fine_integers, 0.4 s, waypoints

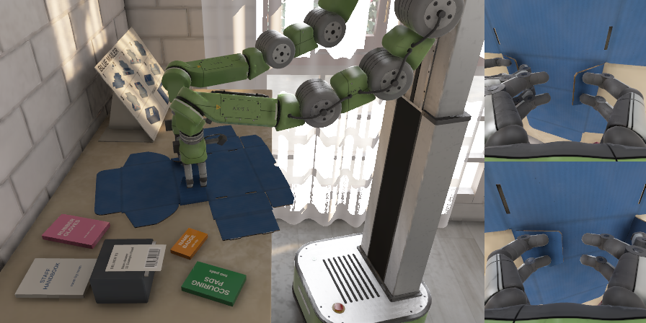R 625 -33 29, 0 27 -96, -1 96 27, 45, tips 18 -30 130, 18 31 130, -18 31 130, -18 -31 130. L 621 74 56, 1 -28 -96, 0 96 -28, 46, tips 18 31 131, 18 -30 130, -18 -30 130, -18 31 131. Base. Camera 698 1085 754, -17 -82 -55, -98 22 -2
62526,-3347,2899,100,-31076,-4339,4521,1842,-3024,13010,1842,3098,13047,-1842,3098,13047,-1842,-3094,13042,62067,7447,5602,-61,31052,-4424,4555,1845,3116,13079,1842,-3039,13038,-1842,-3033,13037,-1842,3114,13126,0,0,0

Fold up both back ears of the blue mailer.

62552,-2594,1348,87,-31102,-4407,4635,1842,-3128,13010,1842,3035,13052,-1842,3035,13052,-1842,-3132,13020,62091,7640,5662,-50,31108,-4413,4611,1844,3129,13084,1842,-3088,13041,-1842,-3089,13041,-1842,3106,13037,-9,9,3
